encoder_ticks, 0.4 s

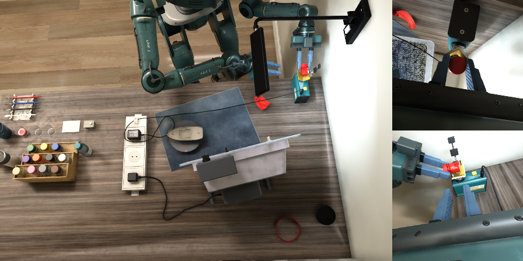R joints 64 24 -90 108 27 -30 -137, 442 127 912, 39 81 -44, 90 -43 0, 22. L joints 1 -2 22 123 38 -84 138, 464 252 869, 72 -39 -57, 47 88 0, 30. Torso joints 377. Base. Camera 894 -375 2039, -32 8 -94, 45 89 -7
2780,2324,1024,3274,2352,1707,489,22,2059,2027,2304,3445,2479,1097,3623,30,377,0,0,2048

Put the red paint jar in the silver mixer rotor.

2780,2323,1024,3274,2352,1707,489,22,2051,2024,2304,3431,2482,1114,3609,25,377,0,0,2048
